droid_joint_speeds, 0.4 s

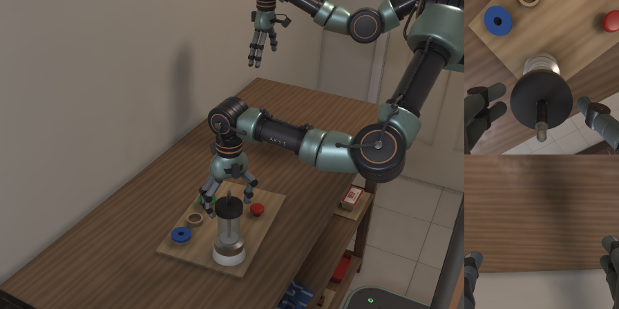R joints 48 -18 66 -13 -115 -82, 615 -86 307, 0 0 -100, 0 100 0, 126, tips 0 -75 146, 12 74 147, -12 74 147. L joints 3 48 92 48 -94 55, 431 487 170, 0 0 -100, -60 -80 0, 77, tips 0 48 145, 12 -46 146, -12 -47 146. Torso joints 927. Base. Camera -33 1335 928, 40 -74 -54, -88 -47 0

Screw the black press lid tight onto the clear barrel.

[0.00, 0.00, 0.00, 0.00, 0.00, 0.00, 0.00, 0.000, 0.000, 0.000, 0.000, 0.000, 0.000, 0.000, 0.000, 0.000, 0.02, -0.01, -0.02, -0.02, -0.02, 1.94, 0.38, 0.000, 0.000, 0.000, 0.000, 0.000, 0.000, 0.000, 0.000, 0.000, 0.000, 0.000, 0.000, 0.000]
